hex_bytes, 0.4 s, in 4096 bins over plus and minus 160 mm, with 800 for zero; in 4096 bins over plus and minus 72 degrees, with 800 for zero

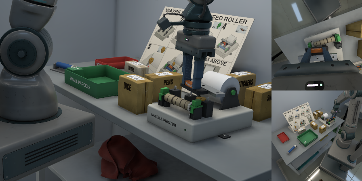R 151 261 1007, -1 100 0, -39 0 92, 39. Base. Camera 399, 1 28 96, 100 -5 0

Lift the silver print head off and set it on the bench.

681448812809802B9BFFD800800800
